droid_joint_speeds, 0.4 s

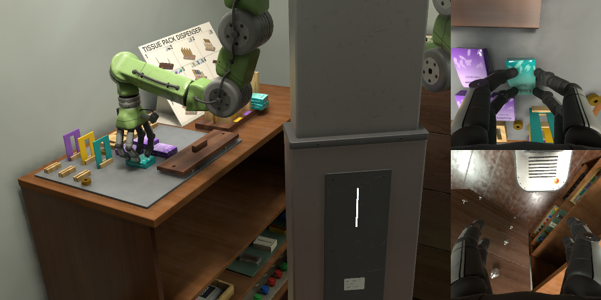R joints -17 -56 54 114 120 147 48, 261 -143 150, 0 0 -100, 0 100 0, 126, tips 18 -74 147, 18 74 147, -18 74 147, -18 -74 147. L joints 62 1 6 97 131 132 36, 254 520 43, 0 0 -100, -83 56 0, 24, tips 18 20 147, 18 -20 146, -18 -21 147, -18 20 147. Torso joints 765. Base. Camera -1165 267 672, 91 0 -41, -3 -100 -7

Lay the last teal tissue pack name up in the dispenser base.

[0.00, 0.00, 0.00, 0.00, 0.00, 0.00, 0.00, 0.00, 0.000, 0.000, 0.000, 0.000, 0.000, 0.000, 0.000, 0.000, 0.000, 0.000, 0.000, 0.000, -0.01, -0.22, 0.05, 0.27, 0.01, 0.01, 0.01, 0.52, 0.000, 0.034, 0.001, 0.000, -0.037, -0.001, 0.000, -0.036, 0.001, 0.000, 0.035, 0.000, 0.000, 0.000, 0.000, 0.000]
